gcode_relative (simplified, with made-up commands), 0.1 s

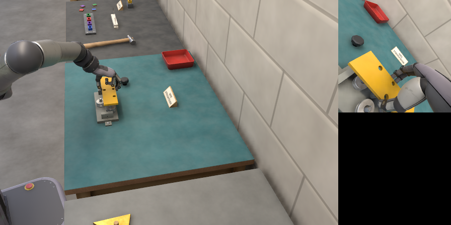R 460 -167 87, 2 0 -100, 97 -24 2, 47, tips 12 8 105, 20 67 105, 5 67 106, -9 36 48. Base. Camera 137 -1276 830, 37 70 -60, 89 -46 1

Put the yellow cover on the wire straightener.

G91 G1 X-2.4 Y0.2 Z-3.1 A0.0 B0.0 C0.0 S32.2
